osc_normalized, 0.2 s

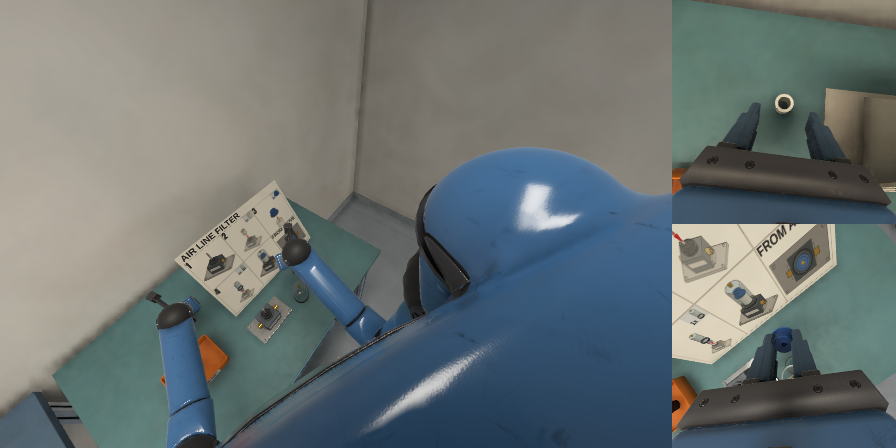R 499 -194 1009, 45 -5 -89, -24 -97 -6, 23. L 616 161 927, 54 9 -84, 16 -99 0, 63. Base. Camera 87 -48 1763, 45 -39 -80, -65 -76 0

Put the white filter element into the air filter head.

[0.000, 0.000, 0.000, 0.000, 0.000, 0.000, 1.00, 0.030, 0.001, -0.053, 0.000, 0.000, 0.000, -0.21, 0.000, 0.000, 0.000]
